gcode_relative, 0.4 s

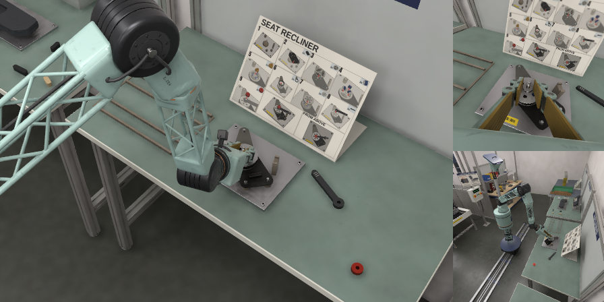R 728 -590 963, 76 -21 -62, -28 -96 0, 31. Base. Camera -339 -709 2242, 63 10 -77, 16 -99 0

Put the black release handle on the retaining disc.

G91 G1 X-0.4 Y0.0 Z8.5 A0.0 B0.0 C0.0 S35.6
